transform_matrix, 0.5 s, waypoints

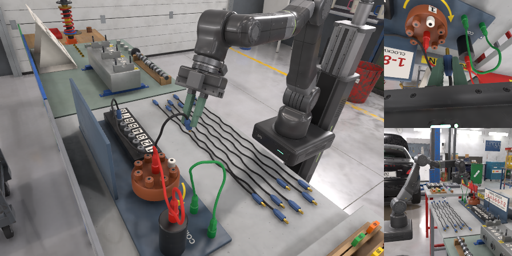R 724 137 247, 42 22 -88, -46 89 1, 14. Base. Camera 1021 575 590, -47 -68 -57, -84 53 6
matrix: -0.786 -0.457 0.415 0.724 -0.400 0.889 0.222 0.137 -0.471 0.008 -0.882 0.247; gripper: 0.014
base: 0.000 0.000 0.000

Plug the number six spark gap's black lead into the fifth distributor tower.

matrix: -0.397 -0.797 0.455 0.798 -0.529 0.604 0.597 0.080 -0.750 -0.004 -0.661 0.265; gripper: 0.000
